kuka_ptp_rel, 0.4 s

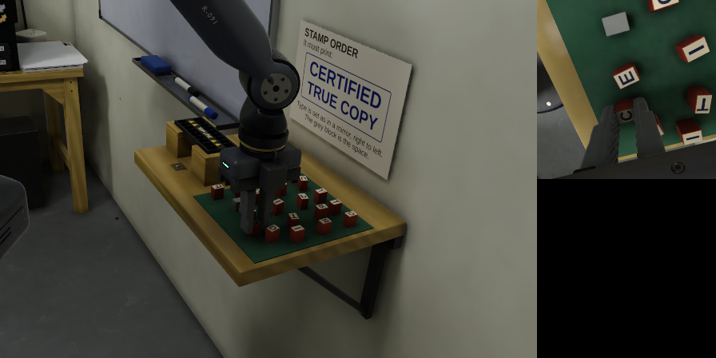R joints 71 47 91 0 41 -108, 207 -423 856, 0 0 -100, 60 -80 0, 17. Torso joints 528. Base. Camera -501 -464 1304, 88 3 -47, 9 -99 9

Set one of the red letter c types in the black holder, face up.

PTP_REL {A1 -0.11, A2 -1.99, A3 -0.11, A4 -0.01, A5 2.10, A6 0.12}
GRIP(0.2)
